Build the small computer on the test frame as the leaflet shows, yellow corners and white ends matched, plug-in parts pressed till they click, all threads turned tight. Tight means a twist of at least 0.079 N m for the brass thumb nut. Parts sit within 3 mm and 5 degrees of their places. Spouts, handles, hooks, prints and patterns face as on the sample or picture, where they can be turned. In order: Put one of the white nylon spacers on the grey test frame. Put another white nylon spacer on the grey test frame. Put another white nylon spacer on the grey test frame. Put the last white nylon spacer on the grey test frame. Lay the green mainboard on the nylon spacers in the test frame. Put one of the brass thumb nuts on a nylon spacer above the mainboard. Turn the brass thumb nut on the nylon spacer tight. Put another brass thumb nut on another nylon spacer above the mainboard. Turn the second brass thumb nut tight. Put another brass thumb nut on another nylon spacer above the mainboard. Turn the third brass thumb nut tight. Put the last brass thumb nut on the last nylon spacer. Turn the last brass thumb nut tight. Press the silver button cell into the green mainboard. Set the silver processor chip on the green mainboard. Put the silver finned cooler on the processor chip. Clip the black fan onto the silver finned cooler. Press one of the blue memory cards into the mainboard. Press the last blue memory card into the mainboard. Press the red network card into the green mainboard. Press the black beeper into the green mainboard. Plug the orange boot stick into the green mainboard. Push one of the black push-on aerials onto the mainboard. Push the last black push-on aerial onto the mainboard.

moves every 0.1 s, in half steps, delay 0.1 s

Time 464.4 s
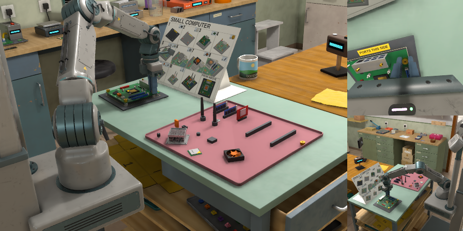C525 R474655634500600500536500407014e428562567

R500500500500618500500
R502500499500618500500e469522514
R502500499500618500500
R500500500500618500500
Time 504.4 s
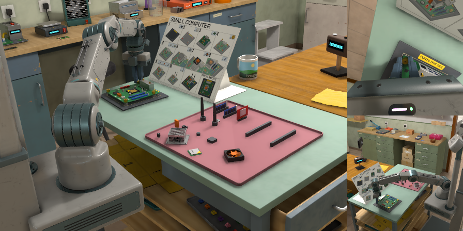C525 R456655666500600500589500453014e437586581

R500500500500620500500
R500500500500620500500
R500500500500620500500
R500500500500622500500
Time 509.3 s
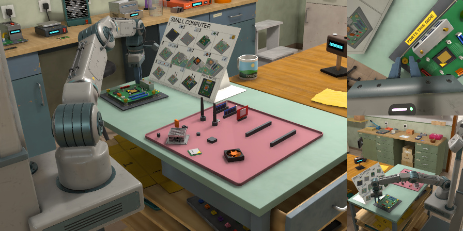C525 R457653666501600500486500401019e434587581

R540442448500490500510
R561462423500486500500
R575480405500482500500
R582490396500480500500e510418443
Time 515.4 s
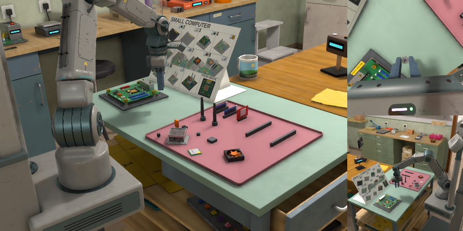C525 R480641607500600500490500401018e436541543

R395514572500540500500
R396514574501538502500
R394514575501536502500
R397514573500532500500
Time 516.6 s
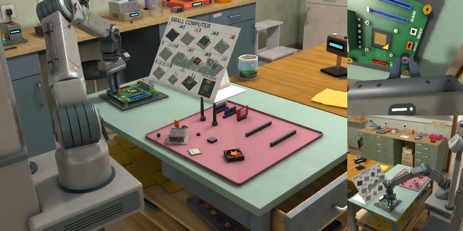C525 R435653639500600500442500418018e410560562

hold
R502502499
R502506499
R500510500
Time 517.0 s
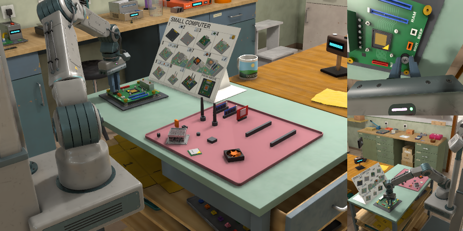C525 R435653639500600500442500418018e411560562

R500508500
R502508499
R502508499
hold
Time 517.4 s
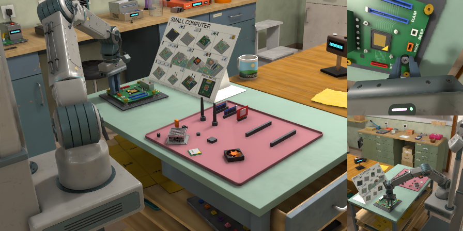C525 R435655639500600500442500418018e411560562

hold
R500500500
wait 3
R500500500500500500507
hold
hold
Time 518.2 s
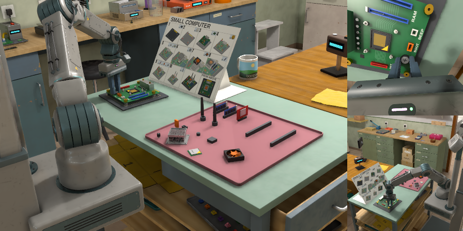C525 R435655639500600500442500418025e411560563

hold
R500498500
R500492500
R499488498500500500475
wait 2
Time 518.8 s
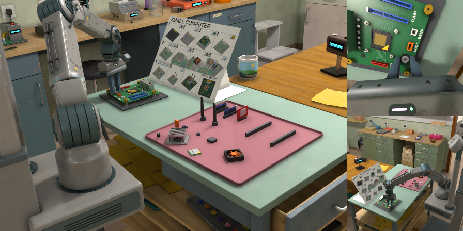C525 R435654639500600500442500418009e411560562

hold
R502502499
R502506499
R500512500
R500516500
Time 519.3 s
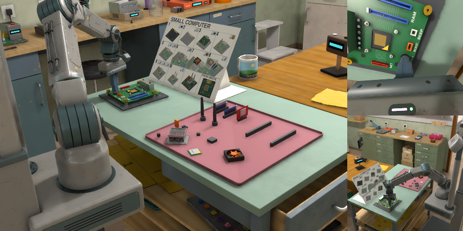C525 R435654639500600500442500418000e411560562

R500518500
R500524500
R500528500
R500528500
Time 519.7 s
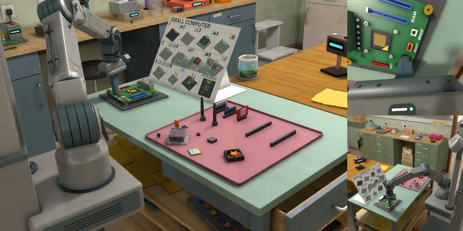C525 R435655639500600501442501418000e411560562

R500522500
R500510500
R500502500
hold
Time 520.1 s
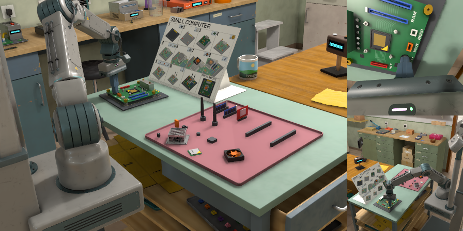C525 R435655639500600500442500418000e411560562

hold
R501474497
R505446492
R517436472502504499500
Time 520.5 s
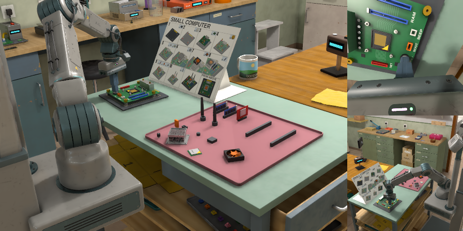C525 R435652639500600500442500418000e411560562

R533452447500506500540
R549474421500510500500
R562490404500512500500
R566502392500514500500
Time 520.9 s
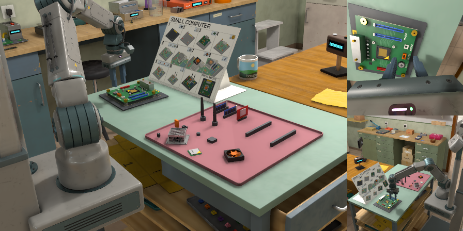C525 R443643627500600501438501422040e413550553

R568506391498516501500
R568508391498518501500e522462445
R568506391499520498500e522466447
R566506392499520498500e526466445
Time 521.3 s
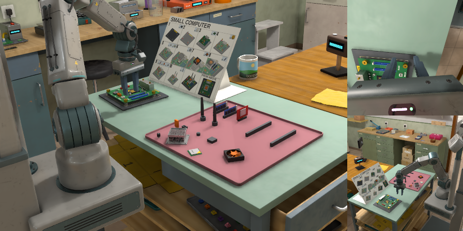C525 R456645604500600501429500429040e419540540

R568506391500520500500e531470447
R568508391498520501500
R568506391498522501500
R568506391499522498500
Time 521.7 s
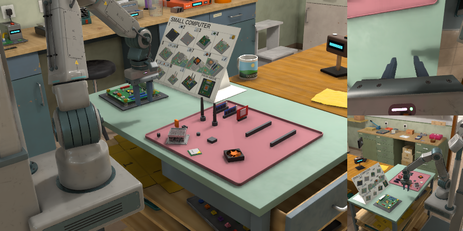C525 R469646581500600500420500440040e425534529

R568506391499520498500
R566506392500520500500
R568506393498520501500
R568508393498520501500
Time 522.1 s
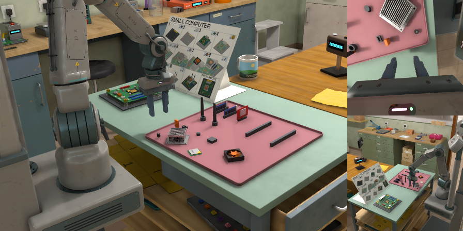C525 R483648559500600501412500453040e432530519

R566508392497518499500
R568506391499516498500
R568508391499516498500
R565512396500514500500
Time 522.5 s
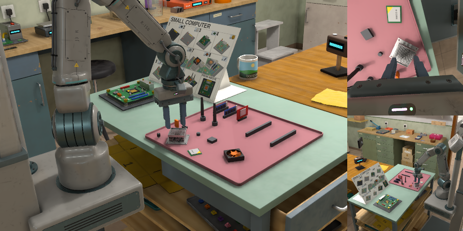C525 R497649537500600501407500464040e438529513

R560518404498512501500e537512531
R545528427498508501500e542516542
R529536453e542518542
R513526478499502498500e527512526
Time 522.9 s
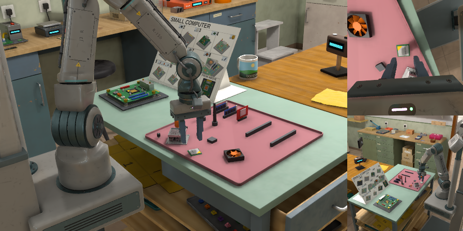C525 R507654519499600500404500472040e446531517

R506510493
hold
hold
hold
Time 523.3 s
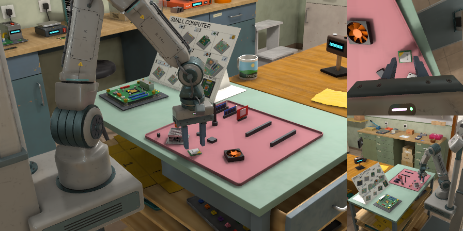C525 R508656517500600500404500472040e449532521

hold
R498512501
R498522501500500500494
R500524500
R500516500
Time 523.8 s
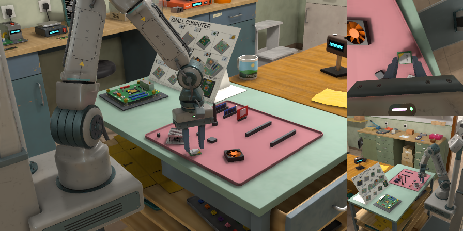C525 R508659518500600500404500472034e451533522

R499512498
R500508500
hold
hold
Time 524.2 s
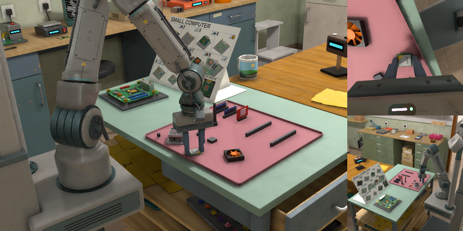C525 R508661517500600500404500472034e453534524

hold
R500500500500500500497
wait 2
R500500500500500500497
hold
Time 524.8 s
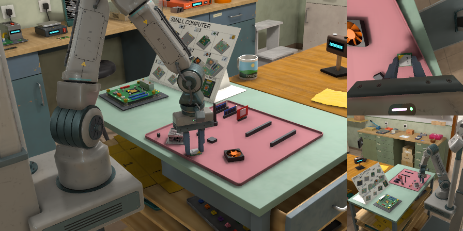C525 R508661517500600500404500472031e453534524

R500500500500500500497
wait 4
R498470505500494500500
R494440513500484500500
R482432537500470500500
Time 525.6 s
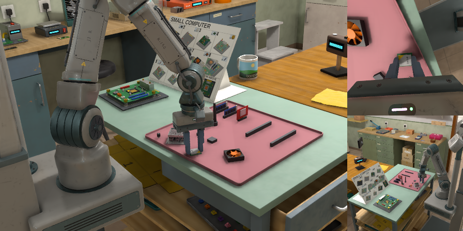C525 R508659518500600500404500471029e451533523

R469448565500456500500
R459468595500440500500
R450486609500428500500
R448498610500420500500
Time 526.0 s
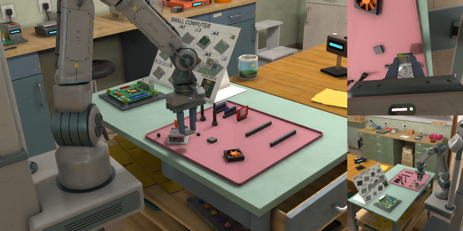C525 R503648530500600500417501444029e441529512

R451500607500418500500
R454500599500418500500
R456500594500418500500
R458500591501418502500
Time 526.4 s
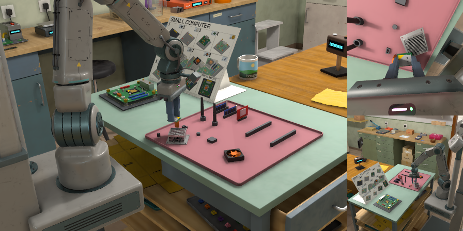C525 R493647552501600500461500408029e439529516

R459500588501418502500
R461500588500418500500
R460500586500418500500e490514540
R460500586501418502500
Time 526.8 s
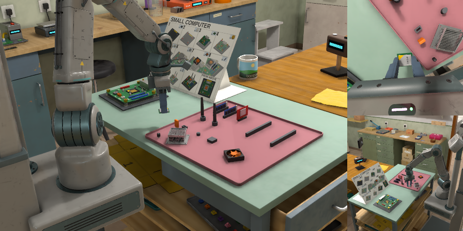C525 R484647570501600500519500402029e437531523

R460500586501418502500
R462500585502418499500
R460500586502418499500
R459500588500418500500
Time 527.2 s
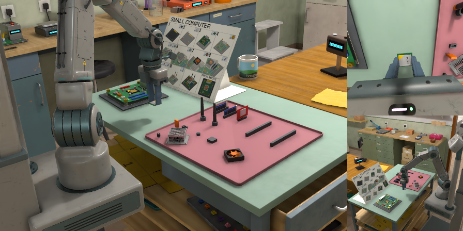C525 R476647588501600500570500429029e436535531

R459498590500418500500
R457500595500418500500
R454500599500418500500e497534555
R453500606501420502500e497540559
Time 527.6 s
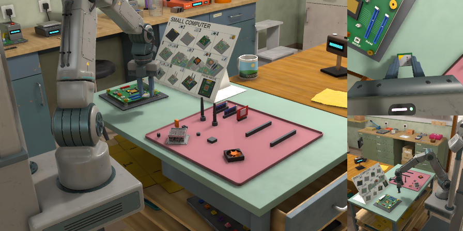C525 R468647607501600500598499480029e437539541

R448500610501420502500
R448504612502426499500
R451510607502434499500
R461522583500452500500
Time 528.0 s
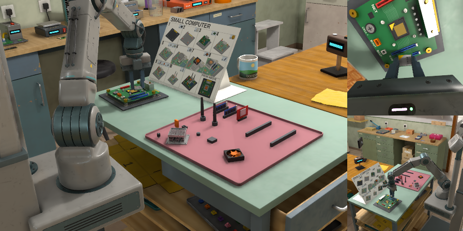C525 R458647629500600500594500535029e437549554

R476534554500470500500
R488526526503486501500
hold
hold
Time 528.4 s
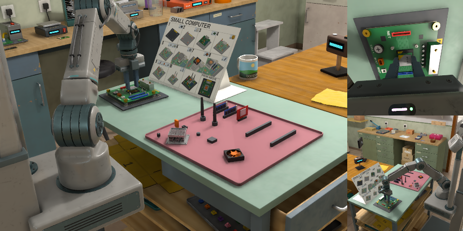C525 R452653642500600500582500558029e437558563

hold
hold
R502504499
R502508499
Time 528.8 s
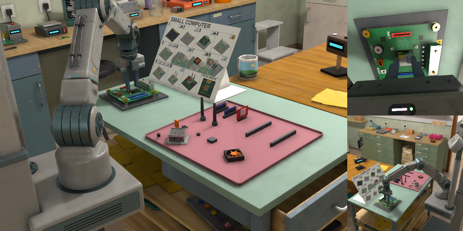C525 R452653642500600501582500557029e437558563

R500510500
R500508500
R499506498
R500506500
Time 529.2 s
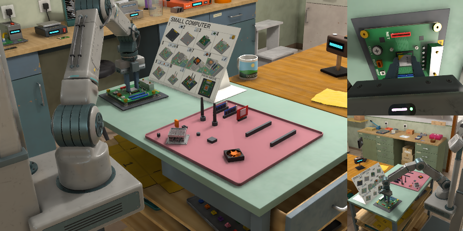C525 R452655642500600501582500557029e438559564

R500504500
hold
hold
R500502500500500500506
hold
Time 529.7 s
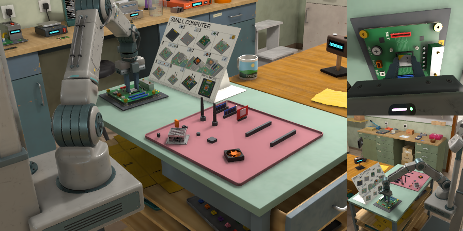C525 R452655642500600501582500557029e438559564

hold
hold
R501486497
R505460490500502500500
R514442469500506500500
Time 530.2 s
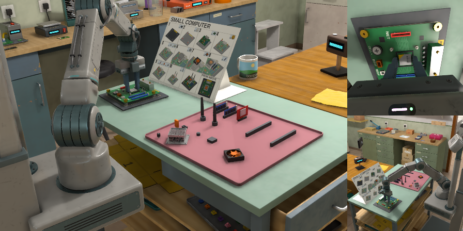C525 R452654642500600501582500557035e438558563

R526448439500512500500
R539468412500516500528
R550486391500522500500
R553496379500526500500e504444426
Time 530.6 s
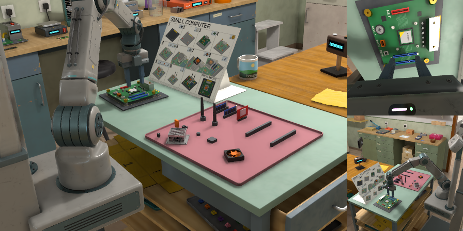C525 R458645628500600501587499550061e439549553

R554500377498528501500
R554500377498530501500
R556502376497532499500
R556502376499532498500
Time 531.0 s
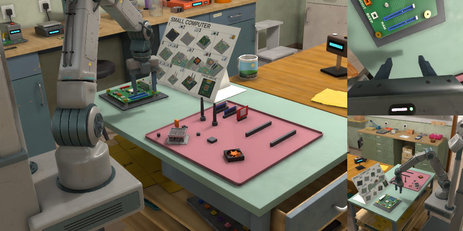C525 R469645603500600501595500531063e440538538

R554502377500532500500
R556502378498532501500
R554500377498532501500
R552500378498530501500
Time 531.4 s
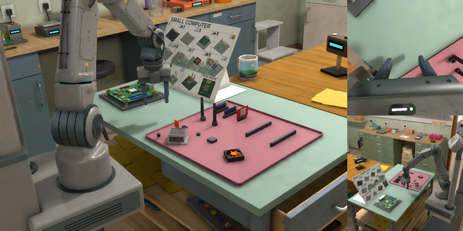C525 R480645577500600501600500508063e442532523

R554500377500528500500
R554504379499526498500
R552508384497522499500
R542518403498516501500
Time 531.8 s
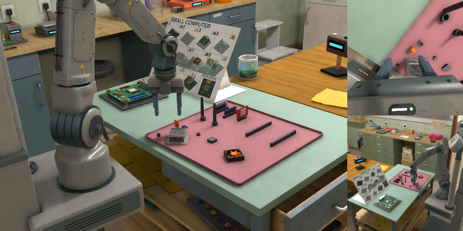C525 R491646552501600501599500489063e442528510

R531532430498512501500
R519532461
hold
hold
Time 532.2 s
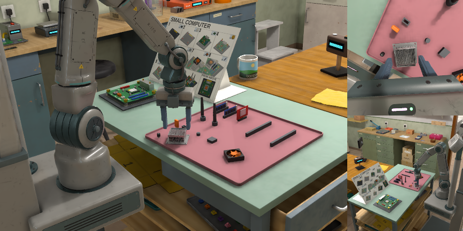C525 R496651539500600500598500481063e445528508

R500498500
hold
R500506500
R500518500
R500528500
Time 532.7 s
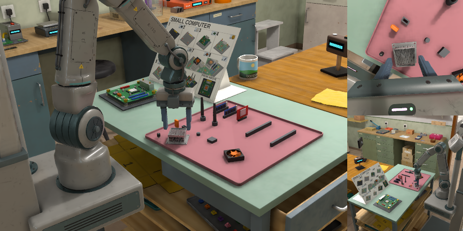C525 R496652539500600500598500482063e445528508

R500532500e512508532
R500530500
R500524500
R500518500
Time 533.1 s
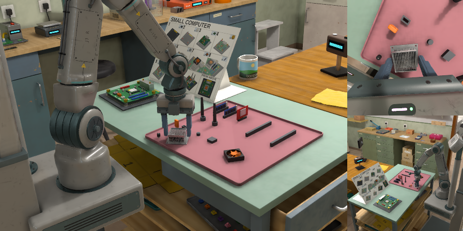C525 R496658539500600500598500482063e448530514

R500510500
R501506502
R500502500
hold
